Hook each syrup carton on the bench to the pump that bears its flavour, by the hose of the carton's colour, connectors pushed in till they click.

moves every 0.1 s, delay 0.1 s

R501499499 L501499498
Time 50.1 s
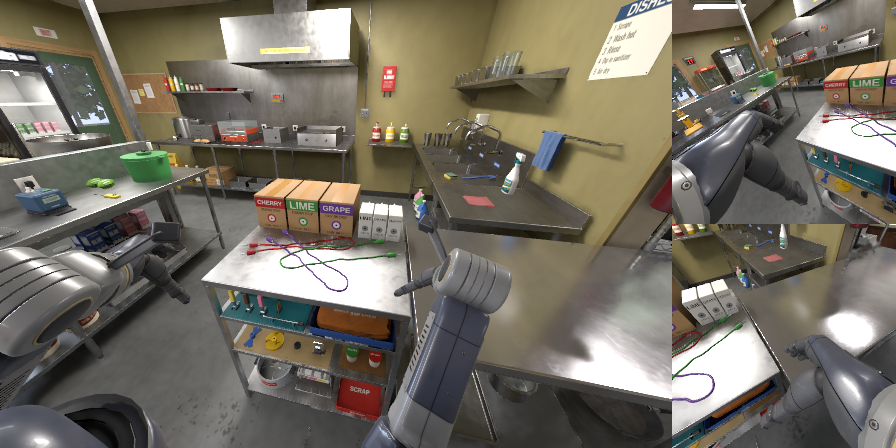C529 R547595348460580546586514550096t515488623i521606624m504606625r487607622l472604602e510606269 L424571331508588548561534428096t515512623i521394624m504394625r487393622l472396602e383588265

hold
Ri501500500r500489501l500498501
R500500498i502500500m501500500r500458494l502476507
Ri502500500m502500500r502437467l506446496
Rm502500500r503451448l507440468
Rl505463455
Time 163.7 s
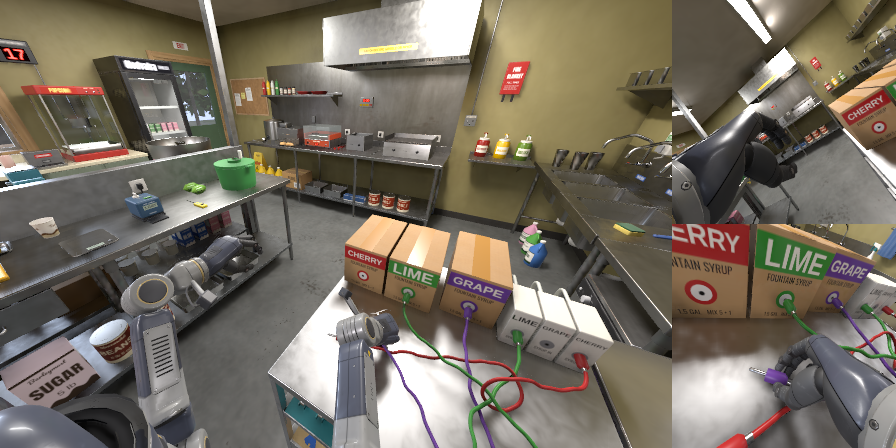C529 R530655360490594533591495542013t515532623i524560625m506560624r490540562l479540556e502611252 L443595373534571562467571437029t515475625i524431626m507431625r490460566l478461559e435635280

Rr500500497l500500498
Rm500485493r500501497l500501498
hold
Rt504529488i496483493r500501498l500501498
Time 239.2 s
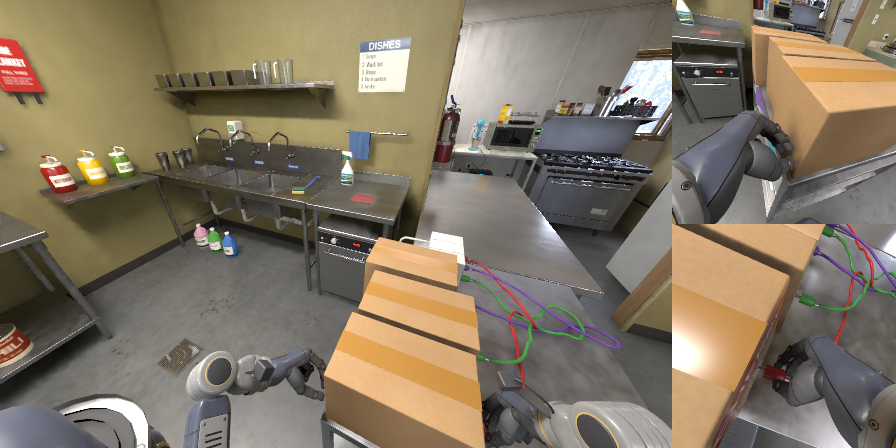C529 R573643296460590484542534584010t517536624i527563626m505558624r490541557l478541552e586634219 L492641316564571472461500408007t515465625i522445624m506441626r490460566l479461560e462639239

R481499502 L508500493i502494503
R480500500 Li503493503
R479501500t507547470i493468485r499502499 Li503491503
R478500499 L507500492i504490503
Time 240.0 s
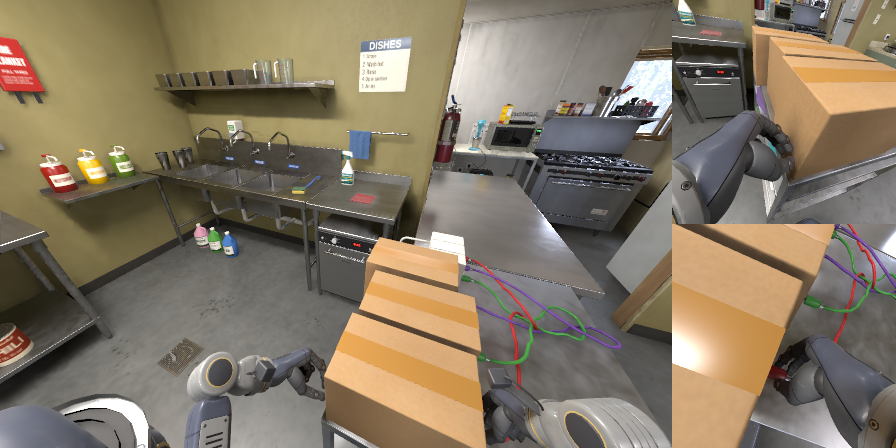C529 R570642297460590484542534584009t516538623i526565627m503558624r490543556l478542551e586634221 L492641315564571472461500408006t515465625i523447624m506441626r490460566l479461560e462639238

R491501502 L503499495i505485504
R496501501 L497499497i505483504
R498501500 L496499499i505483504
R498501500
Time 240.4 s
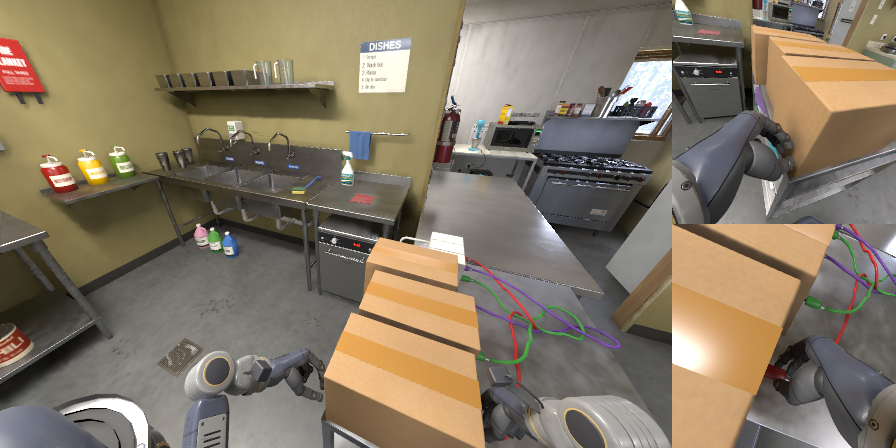C529 R570643298459590483540534585009t517537624i526565627m504557624r490543556l478542551e587634221 L491641316565571471459500409011t515465625i526437627m506441626r490460566l479461560e462639240

L500500499i502492501
Li501495501
Li500497500
Rt505542474i493470487m501480488r500500501l500500501 L501500500t500496499i498507498m500502499
R498500499t501523489i495482493m501491495r500498503l501499503 L500500502t501488496i497513496m500506497r500500498l500500498
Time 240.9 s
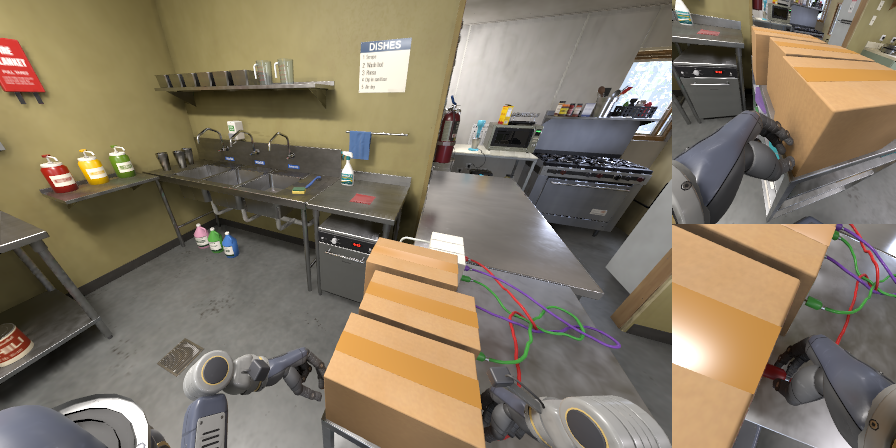C529 R570643298459590483540534585009t517537624i526565627m504557624r490543556l478542551e587634221 L491641316565571471459500409011t515464624i526435627m506441625r490460566l479461560e462639240

R499499499t498498499i498498497m501505500r500499505l501498507 L499500504t502480492i496517495m499510495r500500497
Rt497488501i499504498m501511501r500499505l500498505 L497500505t503475488i497516494m499512494r500500497l501500497
Rt497487501m501512502 L496499506t499507503i501498501m500498502r500500502l500500501
R500498498t498489501i499503499m502509501r500500502l500500502 L496499506t500508503i500497501r500500502
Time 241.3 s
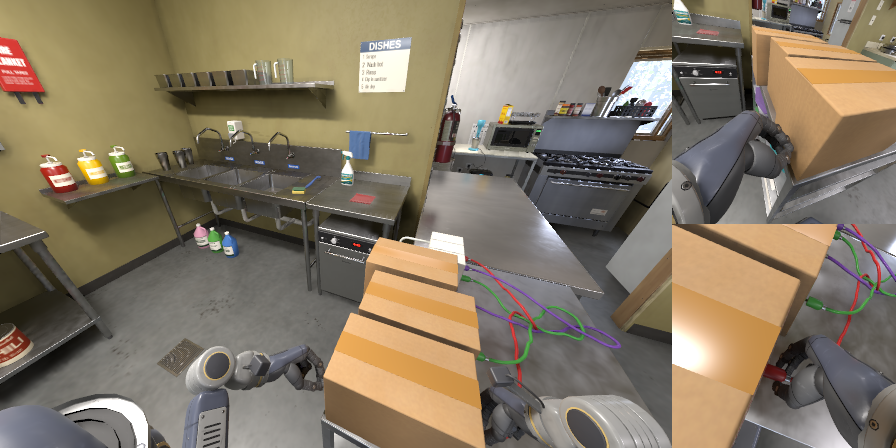C529 R570643298459589483539534585022t516530624i525568625m505566625r490541562l478539557e587634221 L490641318565571471459500409000t516453621i523447624m506448622r490460563l479461557e461640242

R502496499t500496500m501502500r500500502 L497500506t499508503i500498501r500500502
R504492501t500501500i499500500m501499500r500500502l501500502 L498500506m500498501
R506487502t500501500m500498500r500500502 L498499505t500502501
R508481503t500501500i500499501e521487510 L498499504
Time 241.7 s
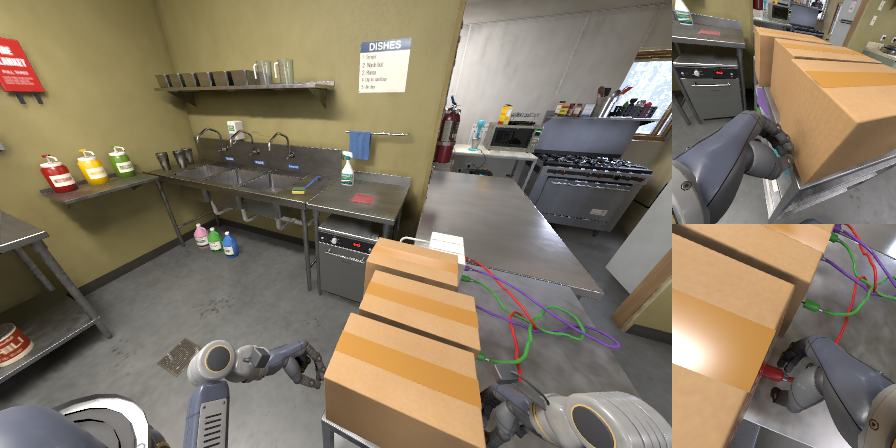C529 R572639299459590483539534585031t515524624i523570625m506570625r490541564l478539559e590632223 L489641321565571471459500409003t515462624i524444625m506444625r490460566l478461559e459641246

R513478502e524485509
R520480499r500499501e526482502 L499500500
R519486498e522484496
Rr500499501e511492497
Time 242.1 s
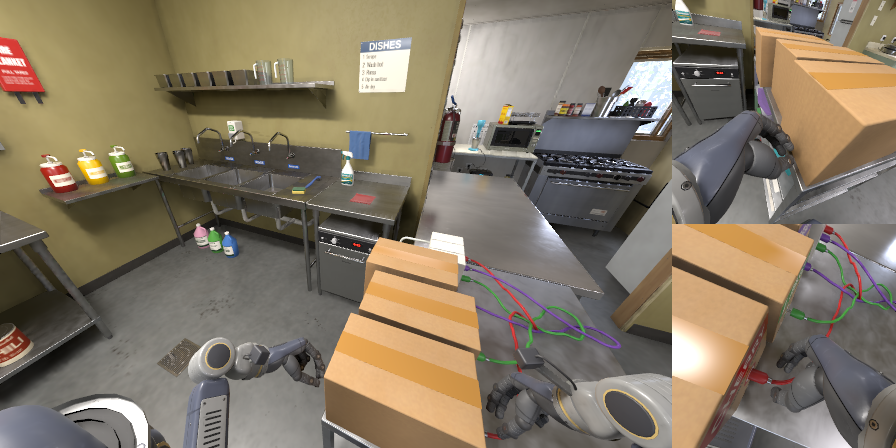C529 R579631299459589483539534585030t515524624i524569626m506569625r490541565l479539559e601625224 L489642322565571471459500409003t515462624i524444625m506444625r490460566l478461559e458641246

R501499499
hold
hold
hold
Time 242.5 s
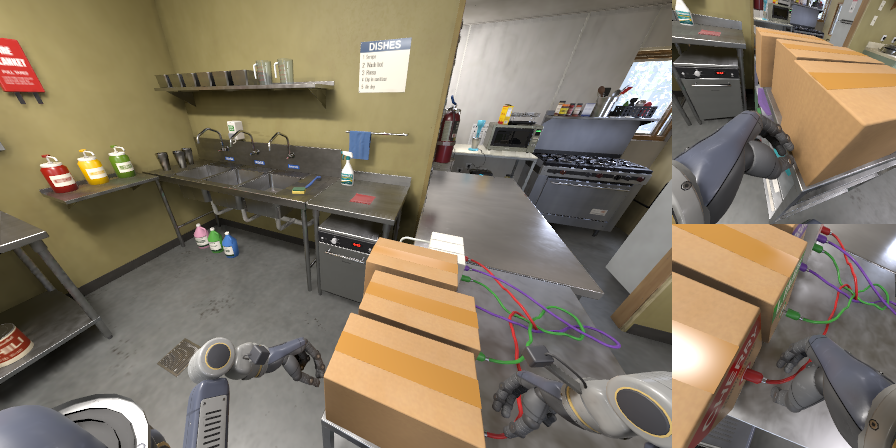C529 R580631299459589483539534585030t515525624i524569626m506569625r490540566l479539559e601624224 L489642322565571471459500409003t515462624i524444625m506444625r490460566l478461559e458641247

R504500508 L504499507
R509500518 L508499515
R513499527 L510499523
R516499533501500501500 L512499528
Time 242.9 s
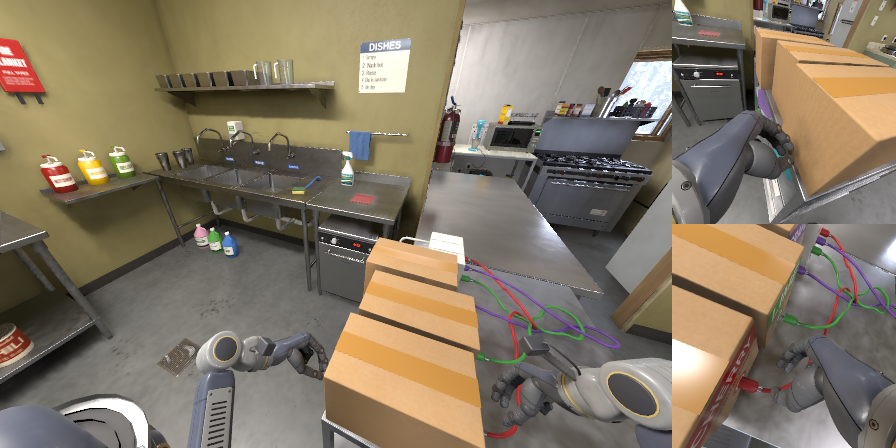C529 R584631307459589483539535585030t515525624i524569626m506569625r490540566l479539559e604621230 L492641328564571471459500409003t515462624i524444625m506444625r490460566l478461559e455642252

R517499535 L513499529
R516500534501499500500e511483522 L513499529501499500500
R516500534501499500500e510482522 L513499529e486498526
R515502534 L514499528
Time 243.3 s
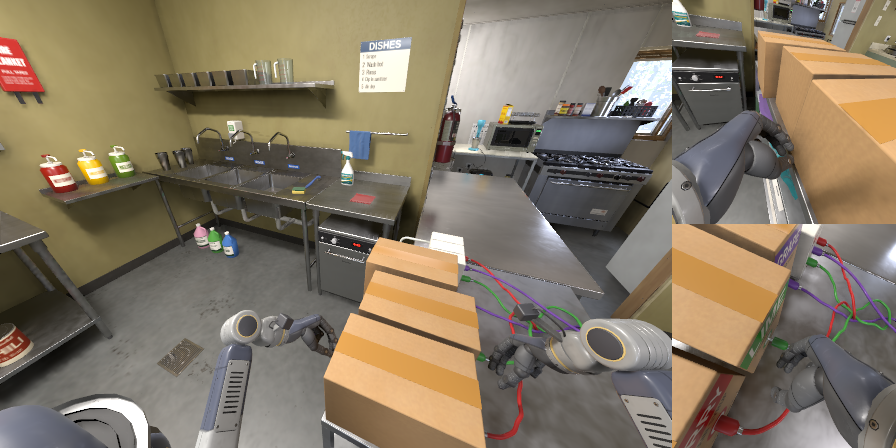C529 R591631322458589483537535586030t515525624i524569626m506569625r490540566l479539559e609614239 L498641341564571471459500409003t515462624i524444625m506444625r490460566l478461559e449641264

R510508533 L514499528500499500500
R505516530 L516498526
R500521521 L518499520
R496522511t500504500i500494500m500496500 L519499512
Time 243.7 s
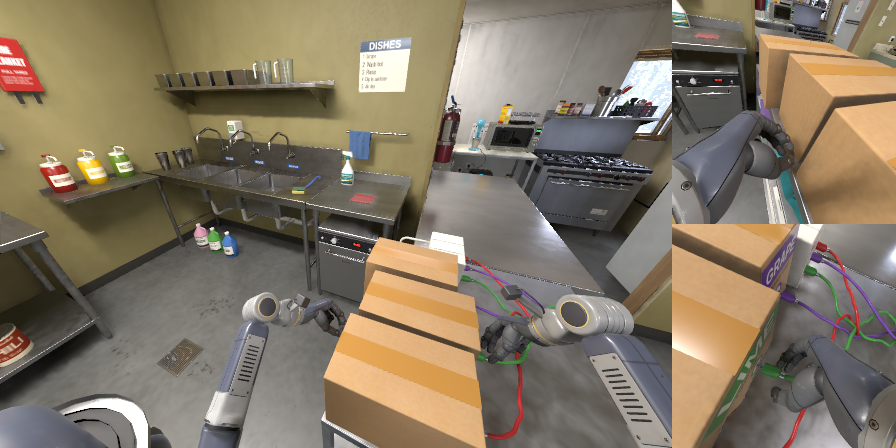C529 R594638335457589483537535586030t515525624i524569626m506569625r490540566l479539559e608611247 L505641353564571471460499409003t515462624i524444625m506444625r490460566l478461559e446639275

R496517503t500505500m500495500 L516499504
R497510498i500493500m500495500 L511499500
Rt500504500i500493500m500495500
Rt500499500i500493500m500495500
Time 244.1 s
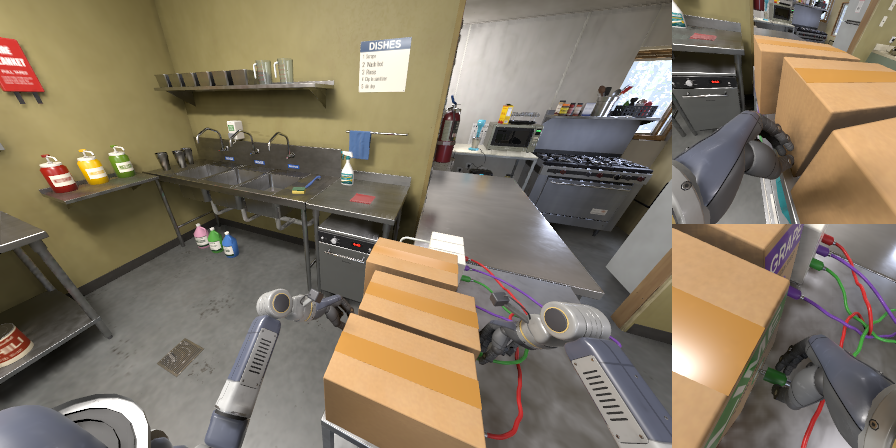C529 R593643336458589483538534586020t515529624i524563626m506564625r490540566l479539559e606614247 L511641354564571471460500408003t515462624i524444625m506444625r490460566l478461559e446638278

Ri500499499m500495500
R499500499m500495500
Rt500502500i499496499m500499500 L500499499
Rt501515496i498489497m500495497r500500499l500500499
